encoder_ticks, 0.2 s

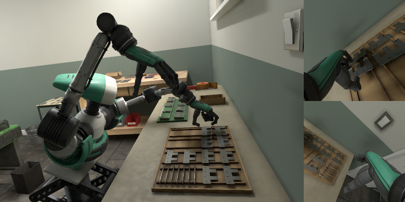R joints 160 49 -79 65 -92 109 -164, 554 -350 1174, -1 0 -100, 100 0 -1, 96, tips 15 -12 123, 21 106 124, 4 106 125, -13 107 122, -28 104 102. L joints 127 28 -84 84 67 -81 58, 694 59 891, 4 -1 -100, -100 -1 -4, 33, tips 16 -14 109, 16 -80 110, 6 -44 74, -10 -40 66, -21 -39 59. Torso joints 61. Base. Camera 685 -961 1304, -22 94 -25, 97 20 -13
3865,2604,1155,2782,998,3292,182,96,15,-12,123,21,106,124,4,106,125,-13,107,122,-28,104,102,3488,2367,1087,3009,2816,1132,2708,33,16,-14,109,16,-80,110,6,-44,74,-10,-40,66,-21,-39,59,61,0,0,2048

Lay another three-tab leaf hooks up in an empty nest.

3865,2604,1155,2782,998,3292,182,96,15,-12,123,21,106,124,4,106,125,-13,107,122,-28,104,102,3479,2356,1083,3002,2804,1142,2708,33,16,-13,109,16,-80,110,6,-44,73,-10,-41,66,-22,-40,59,61,0,0,2048
